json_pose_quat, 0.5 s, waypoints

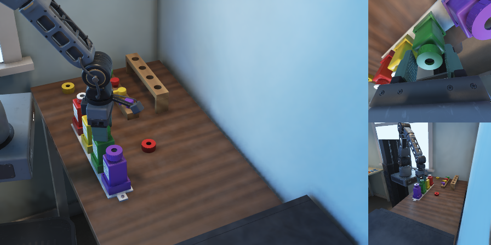R 375 -58 893, 1 0 -100, -25 -97 0, 51. Base. Camera 345 -1092 1728, 19 76 -62, 98 -20 5
{"arm": {"position": [0.375, -0.058, 0.893], "rotation": [0.002, 0.992, -0.126, 0.005], "gripper": 0.051}, "base": [0.000, 0.000, 0.000]}

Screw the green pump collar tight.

{"arm": {"position": [0.376, -0.058, 0.893], "rotation": [0.006, 0.918, 0.396, 0.002]}}
